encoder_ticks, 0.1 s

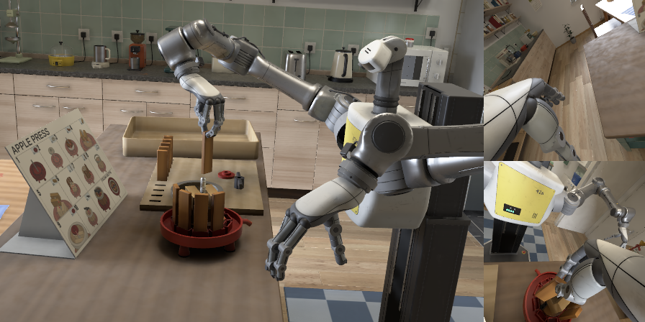R joints 107 44 -68 90 147 -86 -62, 514 12 275, -1 1 -100, -74 67 1, 6, tips 17 39 134, 25 61 135, 7 61 135, -11 46 61. L joints 75 146 -74 138 94 -51 38, 343 575 212, 0 0 -100, -94 -34 0, 104, tips 9 10 133, 25 -112 135, 6 -113 135, -11 -113 131. Torso joints 576. Camera 507 1340 625, -6 -95 -31, -100 4 6
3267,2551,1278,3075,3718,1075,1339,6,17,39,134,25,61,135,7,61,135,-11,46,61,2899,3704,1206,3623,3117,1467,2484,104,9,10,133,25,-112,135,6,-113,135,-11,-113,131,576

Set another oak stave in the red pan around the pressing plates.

3296,2470,1305,3033,3738,1037,1309,0,18,59,126,24,50,131,6,52,131,-11,45,61,2900,3704,1207,3622,3119,1466,2482,104,9,10,133,25,-112,135,7,-113,135,-11,-113,131,575
